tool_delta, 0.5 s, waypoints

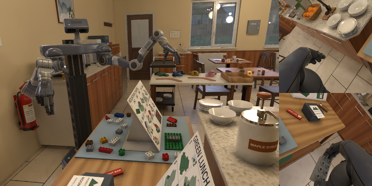R -449 329 867, 0 100 -1, 32 -1 -95, 57, tips 16 11 124, 22 83 125, 6 83 125, -10 43 56, -22 42 51. L 230 190 1404, 0 100 0, -85 0 53, 96, tips 15 12 123, 21 -106 124, 4 -106 125, -13 -107 122, -28 -104 102. Base. Camera 548, -1 29 96, 100 3 0

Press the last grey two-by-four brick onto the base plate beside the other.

R500501500500500500485t502534492i499482497m500483496r500500500l501500500 L500500500500500500500 B488444538
